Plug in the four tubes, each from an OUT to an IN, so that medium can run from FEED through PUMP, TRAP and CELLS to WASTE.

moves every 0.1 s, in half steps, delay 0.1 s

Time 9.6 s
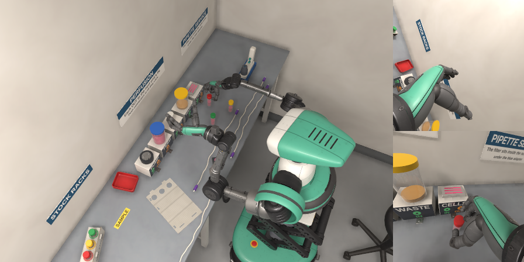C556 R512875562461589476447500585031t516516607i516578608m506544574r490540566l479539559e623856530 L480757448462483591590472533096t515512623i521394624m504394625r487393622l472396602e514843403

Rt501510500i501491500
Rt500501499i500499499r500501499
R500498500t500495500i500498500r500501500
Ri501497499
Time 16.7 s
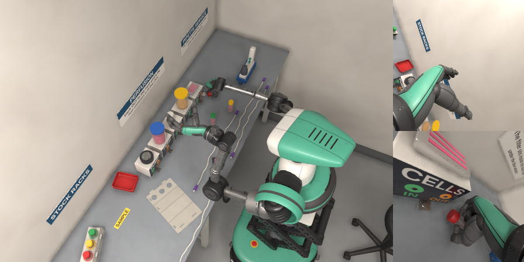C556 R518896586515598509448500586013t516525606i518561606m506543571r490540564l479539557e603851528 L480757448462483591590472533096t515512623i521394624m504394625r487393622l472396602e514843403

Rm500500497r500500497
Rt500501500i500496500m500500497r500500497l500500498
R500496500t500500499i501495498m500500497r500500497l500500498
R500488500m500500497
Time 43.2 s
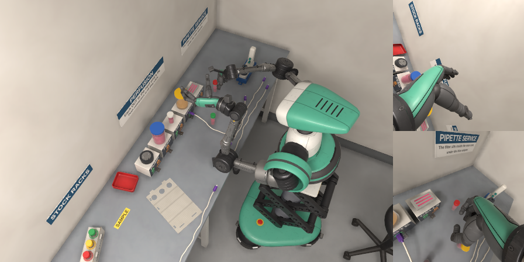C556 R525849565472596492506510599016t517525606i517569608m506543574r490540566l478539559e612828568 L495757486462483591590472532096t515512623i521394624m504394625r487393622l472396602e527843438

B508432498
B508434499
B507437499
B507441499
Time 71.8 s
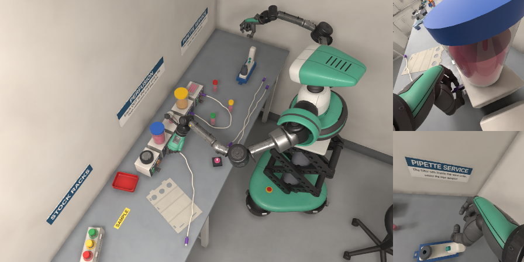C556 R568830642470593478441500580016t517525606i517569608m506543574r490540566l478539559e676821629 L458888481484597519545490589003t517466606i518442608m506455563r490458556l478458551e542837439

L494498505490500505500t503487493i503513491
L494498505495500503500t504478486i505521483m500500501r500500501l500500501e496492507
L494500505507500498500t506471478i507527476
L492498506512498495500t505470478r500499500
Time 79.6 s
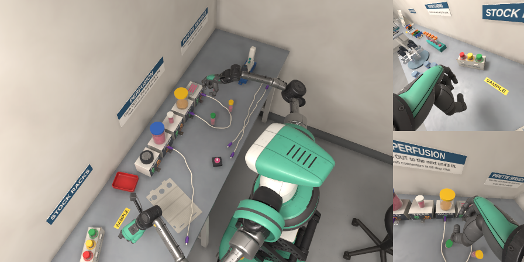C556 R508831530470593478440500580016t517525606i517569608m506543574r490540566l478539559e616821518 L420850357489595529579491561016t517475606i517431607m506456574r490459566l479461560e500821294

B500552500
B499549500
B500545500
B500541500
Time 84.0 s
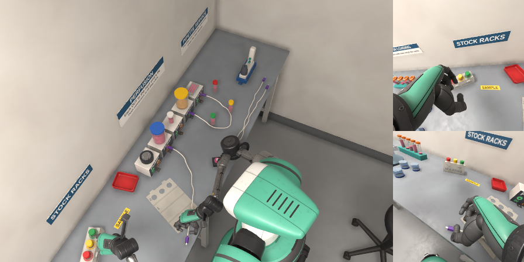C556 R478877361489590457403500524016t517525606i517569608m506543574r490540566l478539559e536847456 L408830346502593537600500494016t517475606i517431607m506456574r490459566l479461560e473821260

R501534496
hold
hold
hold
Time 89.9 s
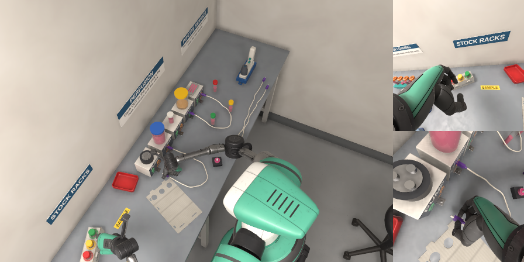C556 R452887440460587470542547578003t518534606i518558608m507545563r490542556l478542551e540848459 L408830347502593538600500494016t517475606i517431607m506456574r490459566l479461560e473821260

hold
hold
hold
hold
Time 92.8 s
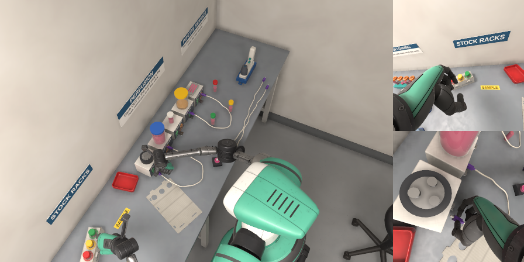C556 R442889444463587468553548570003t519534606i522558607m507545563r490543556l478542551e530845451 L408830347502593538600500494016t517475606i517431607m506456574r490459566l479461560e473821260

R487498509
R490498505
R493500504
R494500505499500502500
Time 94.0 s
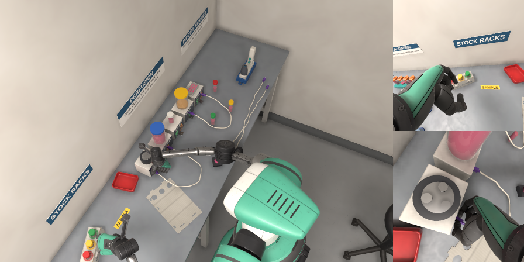C556 R438888446462586466553551568003t518534606i519558607m507545563r490543557l478541552e527843449 L408830346502593538600500494016t517475606i517431607m506456574r490459566l479461560e473821260

R486502511501504498500m500500499r500500499
R482502511511504493500
R479502513516504490500
R479502515513502491500t505530476i507471476
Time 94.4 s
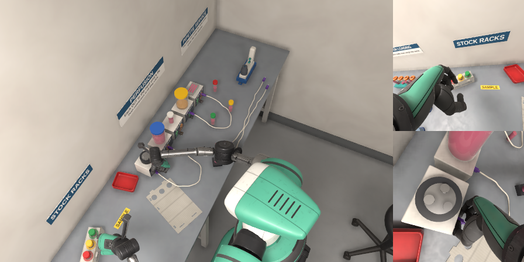C556 R438888446463587468555548568002t517536606i518559608m507545563r490543556l478542551e526842447 L409829346502593538600500494016t517475606i517431607m506456574r490459566l479461560e473821260

R481504515500500500500
R485502516487500509500
R488502513487500509500
Rt509527478i508469474
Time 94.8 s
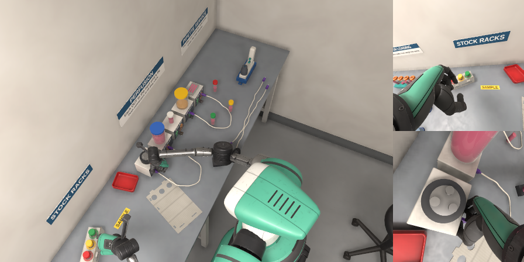C556 R436888447462586467555550567000t513538605i518561609m507545562r490543556l478542551e524841446 L408830346502593538600500494016t517475606i517431607m506456574r490459566l479461560e473821260

R491500508498500501500
hold
hold
R501502504e504496507
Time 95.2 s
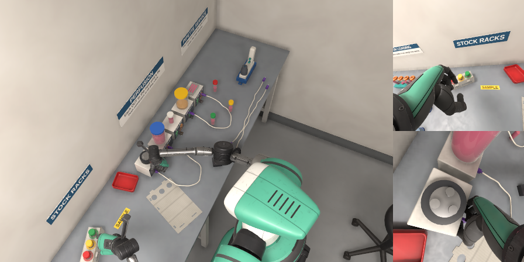C556 R436888447461586466554551566000t512538605i518561609m507545562r490543556l478542551e524841446 L408830346502593538600500494016t517475606i517431607m506456574r490459566l479461560e473821260

R506502500e511500514
R509502498
hold
hold
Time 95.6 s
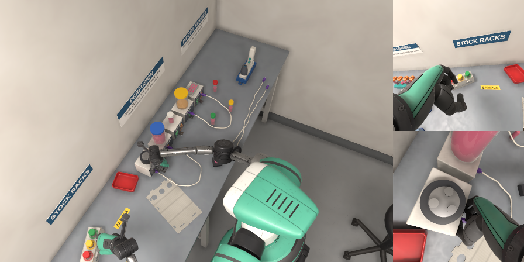C556 R436888447461585466554551567000t514538605i518561608m507545562r490543556l478542551e526841448 L408830347502593537600500494016t517475606i517431607m506456574r490459566l479461560e473821260

hold
Rt506522485i506474482
Rt502508496i502490496
Rt500499500i500501500
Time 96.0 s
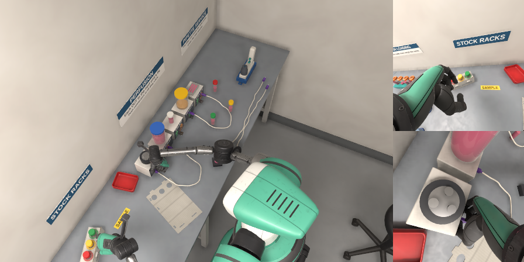C556 R436888447461585466554551567000t514537605i518560609m507545562r490543556l478542551e526841448 L408830346502593538600500494016t517475606i517431607m506456574r490459566l479461560e473821260

hold
Rt499499499i499503499
Rt499498500i499503500
Rt500493501i499506500m500499502r500499501l500499501
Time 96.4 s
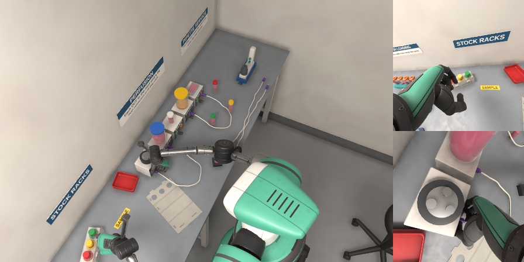C556 R437888447461586466554551566003t514535605i518562608m507545562r490543556l478542551e526841448 L408830346502593538600500494016t517475606i517431607m506456574r490459566l479461560e473821260

Rt502488501i499507500m500499505r500498504l500500503
R500500500t503490501i500505500m500499506r500499503l500499504
Rt503496500i500502499m500500506r500499506
Rm500500506r500499505l501497504
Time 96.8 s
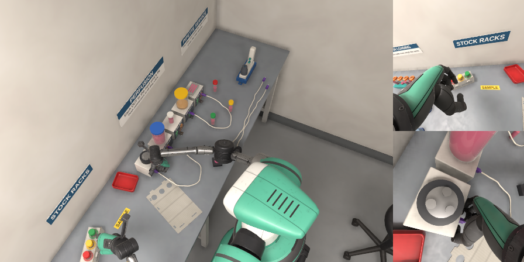C556 R437888447461586466554551566018t516524606i517569608m507544568r490541560l478541555e526841448 L408830347502593538600500494016t517475606i517431607m506456574r490459566l479461560e473821260

Rm500500505r500499505l501498503
R502496501r500500502l501499503
R512482502r500500502l500500502
R525464501
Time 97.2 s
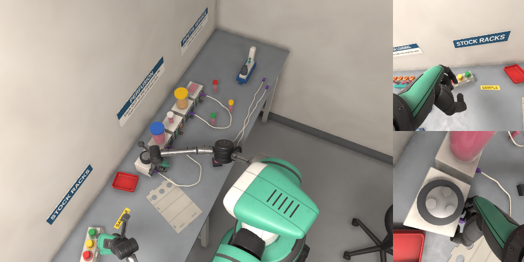C556 R437888447461586466554551566017t517525606i517569607m507544573r490540565l479539558e526841448 L408830347502593538600500494016t517475606i517431607m506456574r490459566l479461560e473821260

R537446503503492503500m500500501
R545436503507482504500
R551436505510474507500
R552444507512468510500
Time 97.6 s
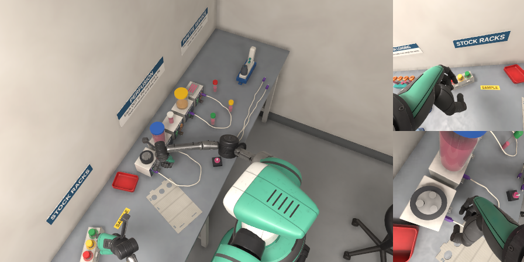C556 R445876448462586466548550572017t517525606i517569607m507544574r490540566l479539559e532841455 L408830347502593538600500494016t517475606i517431607m506456574r490459566l479461560e473821260

R557448511514466510500
R562450517514466510500e571476557
R571454521514466510500e585466559
R580458526514464510500e596472554
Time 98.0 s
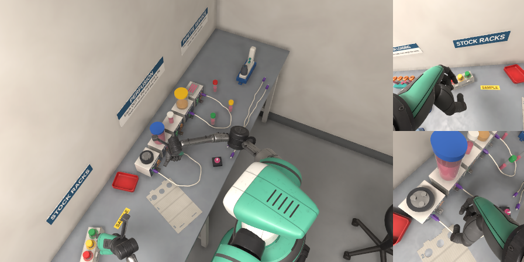C556 R457865451463586466525545586017t517525606i517569607m507544574r490540566l479539559e544839466 L408830346502593538600500494016t517475606i517431607m506456574r490459566l479461560e473821260

R589464531512464510500e606482544
R594472535512466510500e620482538
R597478538512468510500
R599486540512468510500
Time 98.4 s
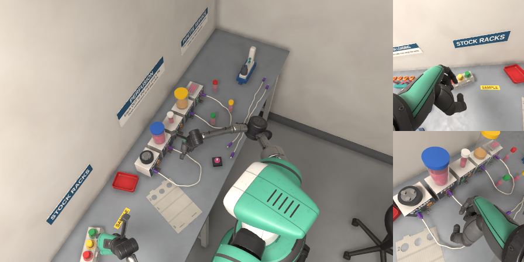C556 R476858457465587465499537593017t517525606i517569607m507544574r490540566l479539559e566834476 L408830347502593538600500494016t517475606i517431607m506456574r490459566l479461560e473820260

R600494543510470509500
R599498545510472509500
R599504545510472507500
R599510546512472508500
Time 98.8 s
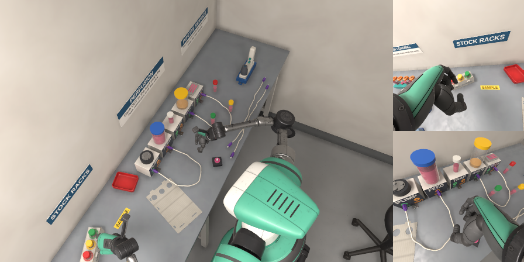C556 R496857466466587465477528593017t517525606i517569607m507544574r490540566l479539559e597825477 L408830347502593538600500494016t517475606i517431607m506456574r490459566l479461560e473820260

R598518548512474510500
R596524548510474509500
R593530545510472509500
R591536546510472509500e565450423
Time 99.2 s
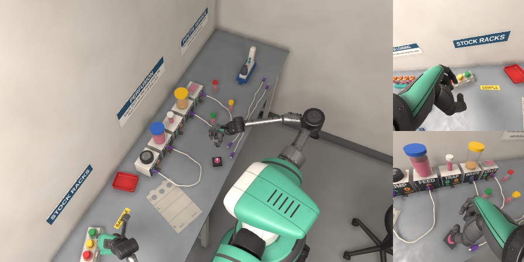C556 R516862476468588466457519588017t517525606i517569607m507544574r490540566l479539559e625804464 L408830346502593538600500494016t517475606i517431607m506456574r490459566l479461560e473820260

R587544545511470512500e550474438
R582554541513470512500e539496453
R571564536516468511500e530520471
R560574529514468510500
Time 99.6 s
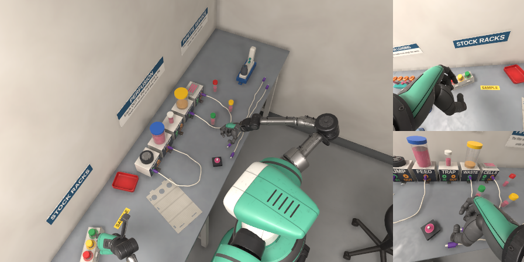C556 R534872485468588466438508578017t517525606i517569607m507544574r490540566l479539559e636797450 L408830346502593538600500494016t517475606i517431607m506456574r490459566l479461560e473820260

R538568518510476507500
R521554506507486504500
R509532498
hold
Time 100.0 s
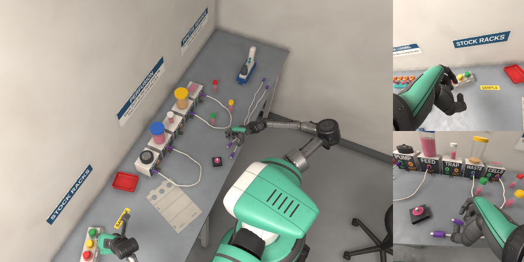C556 R541885488468589467428500569017t517525606i517569607m507544574r490540566l479539559e640806449 L408830347502593538600500494016t517475606i517431607m506456574r490459566l479461560e473821260

hold
R500500500
hold
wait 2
R491512508
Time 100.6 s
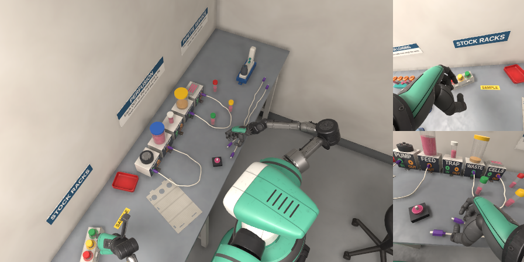C556 R541886488469589467428500569017t517525606i517569607m507544574r490540566l479539559e639806449 L408830347502593537600500494016t517475606i517431607m506456574r490459566l479461560e473821260

R485528516498502499500
R485538514
R493540508t500502500i500498500
R497534503t501508500i501492500
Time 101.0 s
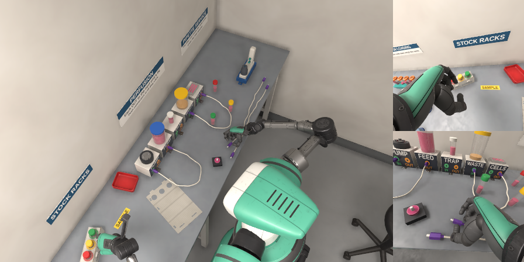C556 R539889490469589467428500569017t517525606i517569607m507544574r490540566l479539559e636808453 L408830346502593538600500494016t517475606i517431607m506456574r490459566l479461560e473821260

R499526502t500508500i500495500
Rt500508497i501493497m500500498r500500499l500500499
R500504500t500497500i500498500m499500500r499500500l501500500
R500500500t500501501i500496501r499500500
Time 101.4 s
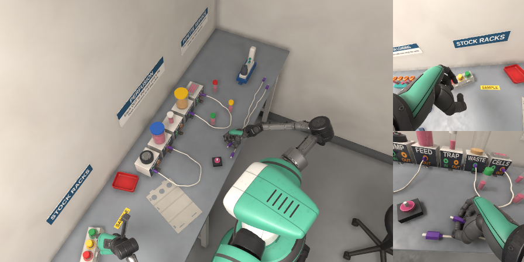C556 R538896491469589467428501570006t518533606i518563607m507544574r490540566l479539559e635810456 L408830347502593538600500494016t517475606i517431607m506456574r490459566l479461560e473821260

Rt500499502i500497502m500500501r500500501l500500501
Rt500502501
Rt500503498i501495498
Rt500504498m500500498r500500498l500500499
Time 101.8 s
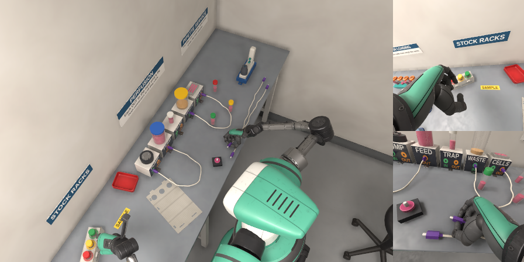C556 R538896491468589467428500570005t518532607i518560608m506544574r490540566l478539560e635810456 L408830347502593538600500494016t517475606i517431607m506456574r490459566l479461560e473821260

Rr500500497l501500498
R500496500i501496498m500500497l501500497
R493480502t501505498i501495498r500501498
R484460506i501494498m500500497r500501498l500501498
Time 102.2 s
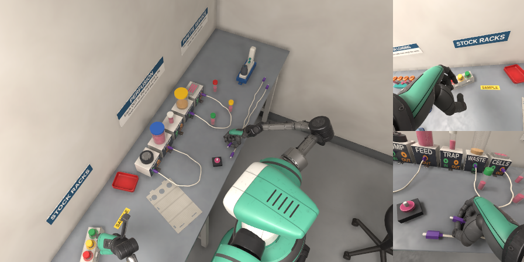C556 R538896491469589467428500570003t517533606i519558608m506544572r490540564l479539558e635810456 L408830347502593538600500494016t517475606i517431607m506456574r490459566l479461560e473821260

R467436507500502500500t501506497i501494497r500501498
R455418505498506499500t500507497i501493497m500500497r500500497l500501498
R442414499493516496500t500508496i501492496m500500497r500500497l500501498
R436418491490526491500m500500497l500501498e475484520
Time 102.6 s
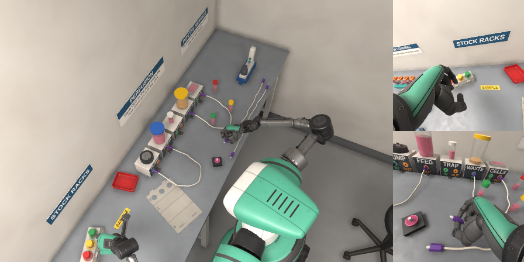C556 R532884492468589467429501571003t518533606i519558608m506544569r490541561l479540556e634806456 L408830347502593537600500494016t517475606i517431607m506456574r490459566l479461560e473821260

R425428484486530490500t501509496i502491495m500500497r500501497l500501498e470504531
R421432478488534490500m500500497l500501498e463522539
R417444471486534490500r500501498l500501498
R414450468488536492500i501490494m500501498r500501498l500500498
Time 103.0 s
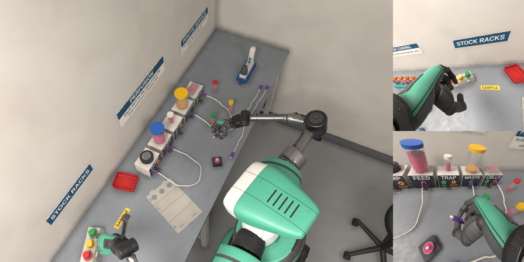C556 R518868488468588466445511583002t518534606i519558608m506544565r490542558l478542553e627806462 L408830346502593537600500494016t517475606i517431607m506456574r490459566l479461560e473820260

R412460461488534492500t501510495
R411470456488534490500t501509496i501491495
R410480452486534490500
R411488450486534490500t500508496
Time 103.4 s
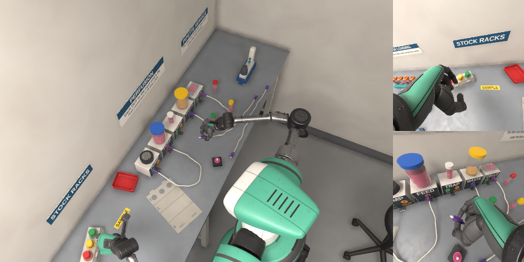C556 R499860481465587467468522592003t518534606i518558608m506545563r490543556l478542551e610818473 L408830347502593537600500494016t517475606i517431607m506456574r490459566l479461560e473820260

R413498449488534490500i501492495
R416508447488534490500t500507496e364544507
R420518447486534490500e372534495
R426524446486534490500i502493496e381526485
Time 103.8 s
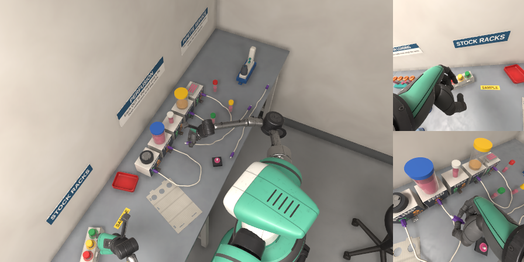C556 R481859470463587467493533594003t518534606i518558608m506545563r490543556l478542551e582830478 L408830347502593537600500494016t517475606i517431607m506456574r490459566l479461560e473820260

R434534449488534490500e394524478
R439542454488534490500
R448552457488534490500
R457558462488532490500t500506497i500493496
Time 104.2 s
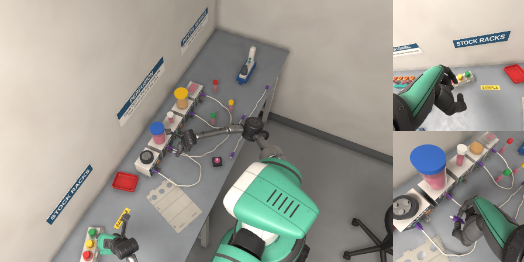C556 R467866460461587468519541589003t518534606i519558608m506545563r490543556l478542551e560836474 L408830346502593537600500494016t517475606i517431607m506456574r490459566l479461560e473821260

R468568467488530492500t500507497
R478576475490526493500t500505498i500494497
R491570483493516496500t500503499i501496498
R498554491498506499500m500500502r499500501l501500501
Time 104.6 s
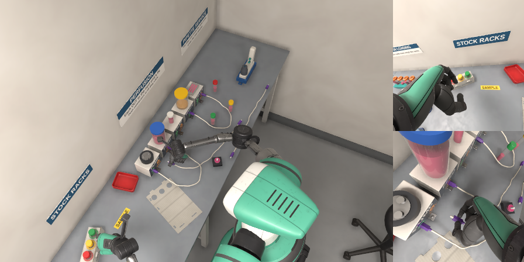C556 R460878453460586469538546580003t518534606i518558608m506545563r490543556l478542551e549842467 L408830346502593537600500494016t517475606i517431607m506456574r490459566l479461560e473821260

R501530496r500500502l501499502
Rm500499503
hold
hold
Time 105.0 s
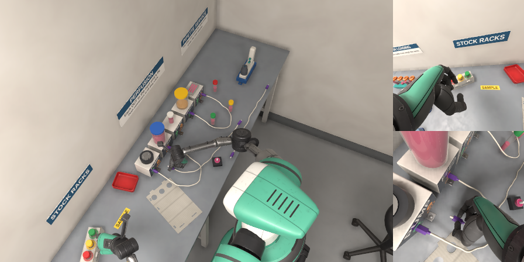C556 R459887452460586470542547578003t518533607i519558609m506544565r490542558l479541553e549845466 L408830347502593538600500494016t517475606i517431607m506456574r490459566l479461560e473821260

hold
Rr500499501l500500501
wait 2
R488500507500502500500
R475500513498504499500e480490492
R466500517499504498500e472486489
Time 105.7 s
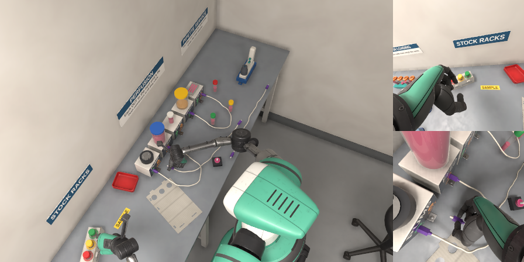C556 R457887453460586470543547577003t518533607i519558609m506544566r490541559l478541554e548845466 L408830346502593537600500494016t517475606i517431607m506456574r490459566l479461560e473821260

R466500517501506498500
R470500516501506498500
R475498513
R485498508500502500500
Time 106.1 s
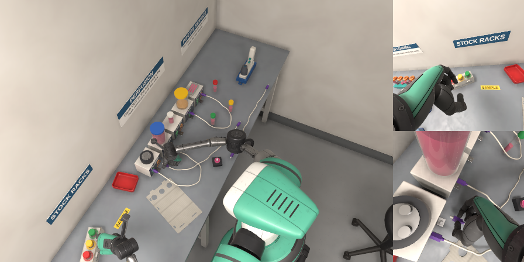C556 R451888456460587471547547575003t518533607i519558609m506544566r490541559l478541554e542843463 L408830346502593537600500494016t517475606i517431607m506456574r490459566l479461560e473821260

hold
hold
hold
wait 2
R493500504
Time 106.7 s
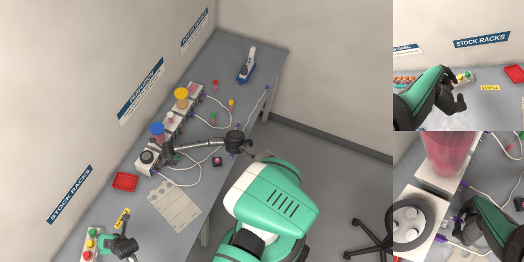C556 R449887457460587471547547575003t518533607i519558609m506544566r490541559l478541554e540842462 L408830347502593538600500494016t517475606i517431607m506456574r490459566l479461560e473821260

R485500508
R483500507
R488500507
R490498505
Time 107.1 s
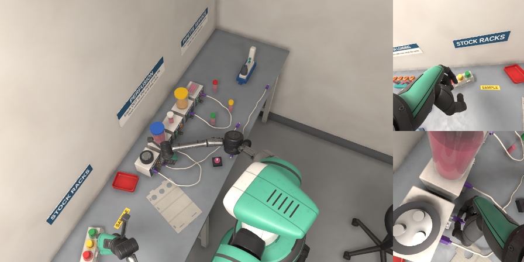C556 R447888458460587471547547575003t518533607i519558609m506544566r490541559l478541554e538842461 L408830347502593537600500494016t517475606i517431607m506456574r490459566l479461560e473821260

R493498504499502502500
R497500503494502505500
R497500503492500506500
R497498503502500501500t502503498i501495497
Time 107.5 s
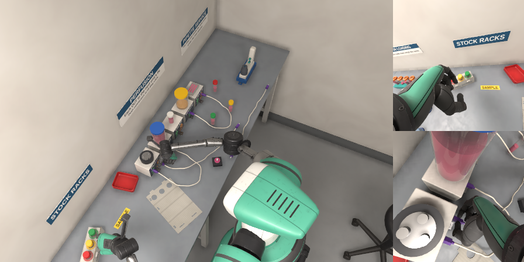C556 R445888459458585469547549574003t517533607i519558609m506544566r490541559l478541554e538842460 L408830346502593538600500494016t517475606i517431607m506456574r490459566l479461560e473821260

R495498503512500493500t502506497i501493496
R494500500505500497500t503514493i503487491
R493500504493502504500t504523486i505479484
R494500507488502505500t505530478i507473476m500501499r499501498l500500499
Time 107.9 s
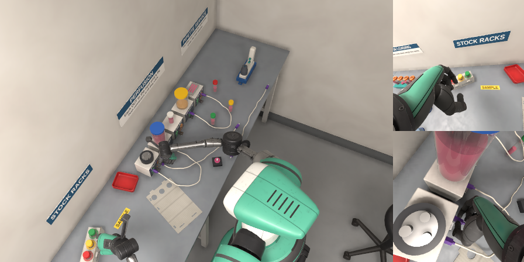C556 R445888459459587471547547575002t517534606i518558608m506544566r490541559l478541554e537841459 L408830346502593538600500494016t517475606i517431607m506456574r490459566l479461560e473821260

R491500508491504503500t506531477i508472475m500501498l500501498
R487500509499504498500t506531476i508471474r500501498
R484500510509504492500m500500498r500501498
R482500511516502490500t506530477l500500499
